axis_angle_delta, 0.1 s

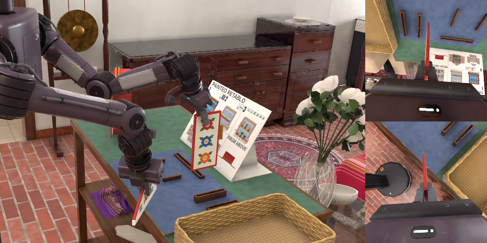R 483 -224 180, 11 41 -91, 97 -26 1, 7. L 659 49 286, 36 21 -91, -48 88 1, 7. Base. Camera 532 -1318 825, 4 93 -37, 100 -2 4

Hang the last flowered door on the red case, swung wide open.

right position: 0.0 -0.1 0.0; gripper: 0.0
left position: -0.1 -0.1 0.1; rotation: 0.23 -0.75 -0.62 0.1; gripper: 0.0
base: -0.7 4.8 1.4
